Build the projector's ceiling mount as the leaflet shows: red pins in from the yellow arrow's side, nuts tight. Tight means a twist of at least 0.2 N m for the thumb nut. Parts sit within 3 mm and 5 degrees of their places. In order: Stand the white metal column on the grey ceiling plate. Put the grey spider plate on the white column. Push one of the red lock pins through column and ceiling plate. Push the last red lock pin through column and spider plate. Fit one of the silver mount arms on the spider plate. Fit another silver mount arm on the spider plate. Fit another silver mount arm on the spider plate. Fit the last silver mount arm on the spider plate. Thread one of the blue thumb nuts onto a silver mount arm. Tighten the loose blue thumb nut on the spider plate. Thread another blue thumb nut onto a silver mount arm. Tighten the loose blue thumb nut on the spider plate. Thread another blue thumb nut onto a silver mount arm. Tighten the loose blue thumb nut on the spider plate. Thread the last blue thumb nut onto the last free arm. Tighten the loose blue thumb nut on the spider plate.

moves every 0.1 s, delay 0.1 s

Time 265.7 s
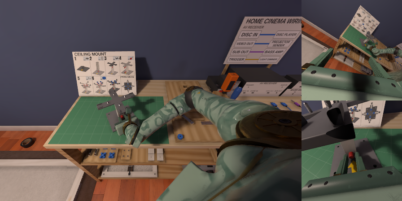C543 R460629352455542579587500550030e546578336 L395557216501549587594469516110e426582128 E460543

R500499500
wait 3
R504500495
R508499490
R517498485
R526497482
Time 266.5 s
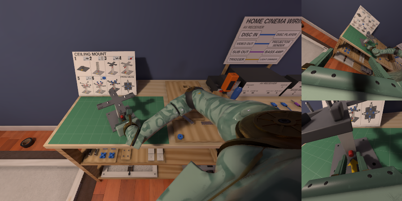C543 R464629348455542578587500550030e549579336 L395557216501549587594469516110e426582128 E460543

R535494485
R541492492498500500500
R544493499490504502500
R544494503480510505500e542475501
R543494508473517509500e541470500
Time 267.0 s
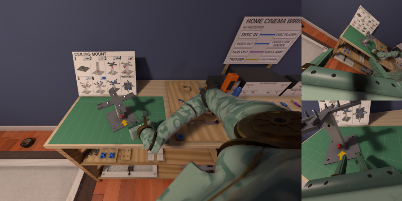C543 R484626345458552574589510544030e568573335 L395557216501549587594469516110e426582128 E460543

R540495511470522512500
R538495513470527514500
R536494514472530515500
R535494513475533517500
R534494512478536518500
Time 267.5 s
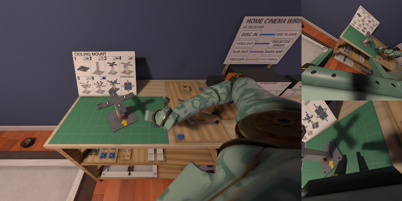C543 R503623350471575560591542491030e587559331 L395557216501549587594469516110e426582128 E460543

R534494511480538518500
R533493511483539518500
R532493510486540518500
R531494510488540519500
R531494510490541519500
